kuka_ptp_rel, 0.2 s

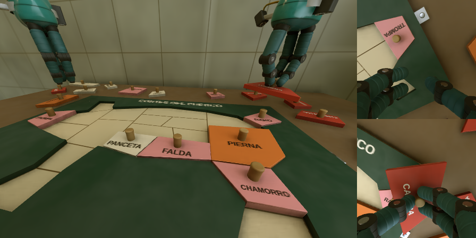R joints 110 74 -82 112 -79 84 -52, 467 -210 90, 1 -1 -100, 39 -92 1, 2, tips 0 -10 145, 12 9 147, -12 9 147. L joints 98 78 -68 104 98 -91 -84, 494 278 92, 0 0 -100, 68 74 0, 20, tips 0 19 146, 12 -18 146, -12 -18 146. Torso joints 427. Base. Head 0 28. Camera 193 0 134, 88 0 -47, 0 -100 0

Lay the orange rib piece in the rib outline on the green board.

R: PTP_REL {A1 -0.05, A2 -4.71, A3 1.68, A4 2.65, A5 -0.61, A6 0.51, A7 -11.14}
R: GRIP(0.3)
L: PTP_REL {A1 -1.17, A2 0.02, A3 -0.02, A4 -9.70, A5 -0.36, A6 -0.26, A7 0.31}
L: GRIP(20.1)
